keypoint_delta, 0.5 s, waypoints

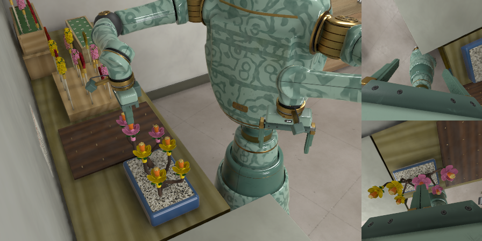R -188 651 819, 1 100 0, -39 0 92, 0. L 245 688 719, 0 100 0, -97 0 24, 110. Base. Camera 949, -4 63 78, 100 6 0

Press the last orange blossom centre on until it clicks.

R500499499511501475490500525 L500500500 B500500500
